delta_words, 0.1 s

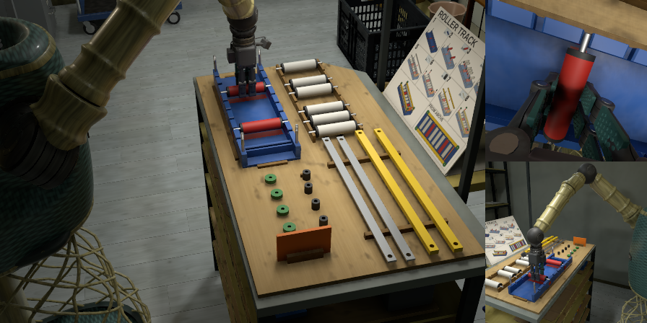R -37 929 1621, -1 100 0, 20 0 -98, 31. Base. Camera 989, -3 60 80, 100 5 0

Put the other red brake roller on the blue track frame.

R down 3 tipaway 0 close 31 B500500500
